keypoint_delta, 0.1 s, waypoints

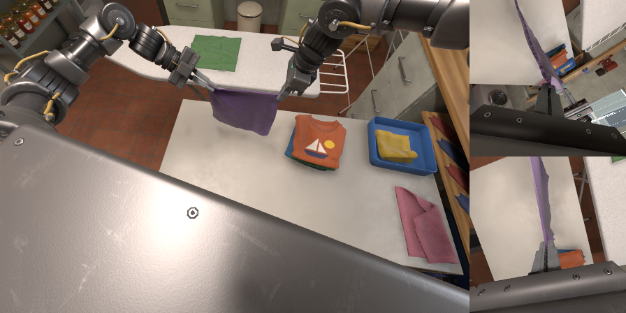R 144 476 438, -26 96 5, 20 0 98, 3. L -74 482 483, 80 57 -18, 56 -60 57, 3. Base. Camera 1530, 0 90 44, 100 0 0

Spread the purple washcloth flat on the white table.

R499512495501501507500501498 L500510495494508498498503505 B500500500
